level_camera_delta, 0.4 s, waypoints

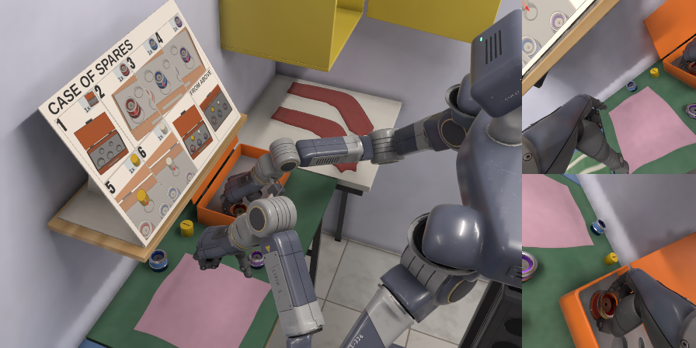R -50 1086 1034, -3 98 17, -99 -1 -14, 31, tips 13 14 124, 14 76 125, 6 45 63, -10 43 56, -22 42 51. L -74 906 709, 0 100 0, 93 0 -37, 72, tips 15 12 123, 15 -106 124, 6 -44 74, -10 -40 66, -21 -39 60. Base. Camera 1132, 1 68 74, 100 -1 0

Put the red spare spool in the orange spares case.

R500500500500500500501t500498500i500501500m500500500r500500500l500500500 L484523516502502500481t500488501i500514502m500500500r500500500l500500500 B500500500
